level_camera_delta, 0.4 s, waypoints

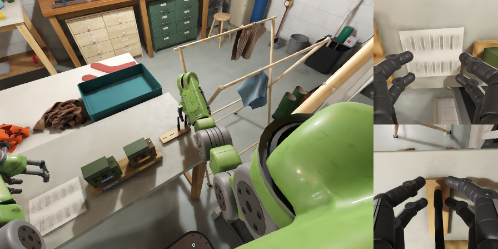R 6 713 587, 0 100 0, 54 0 -84, 27, tips 19 -22 147, 18 22 146, -18 22 147, -18 -21 146. L -543 602 224, 0 100 0, 88 0 47, 66, tips 18 41 147, 18 -41 147, -18 -41 146, -18 41 146. Base. Camera 1620, 0 79 62, 100 0 0

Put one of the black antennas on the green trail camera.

R502499499500500499501t500500500i500500500m500501499r500500500 L500500500500500500501i500499500m500499500r500501500 B500500500
